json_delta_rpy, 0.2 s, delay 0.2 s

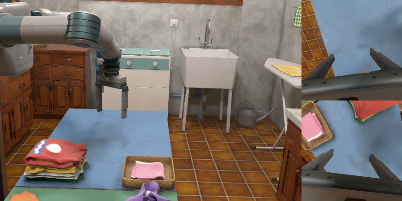R 518 -94 978, 0 0 -100, -83 56 0, 128. L 423 334 971, 0 0 -100, -2 -100 0, 126. Base. Camera 688 -1511 1476, 0 96 -30, 100 1 3

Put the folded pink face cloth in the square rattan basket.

{"done": true}
